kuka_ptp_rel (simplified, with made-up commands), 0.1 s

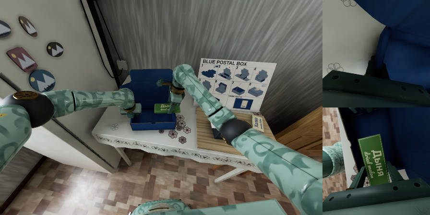R joints 57 10 -35 75 91 -130 -3, 564 -94 868, 1 21 -98, 100 -7 0, 57. L joints 88 17 -115 69 94 -62 75, 594 115 774, 24 -1 -97, -6 -100 0, 9. Torso joints 303. Base. Head -6 49. Camera 158 -8 1336, 66 -6 -75, -10 -100 0

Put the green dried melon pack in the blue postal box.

R: PTP_REL {A1 0.39, A2 -2.44, A3 -0.92, A4 -3.85, A5 -3.49, A6 3.65, A7 -2.57}
R: GRIP(53.3)
L: PTP_REL {A1 0.04, A2 -0.01, A3 -0.03, A4 0.08, A5 -0.04, A6 -0.03, A7 0.12}
L: GRIP(0.0)
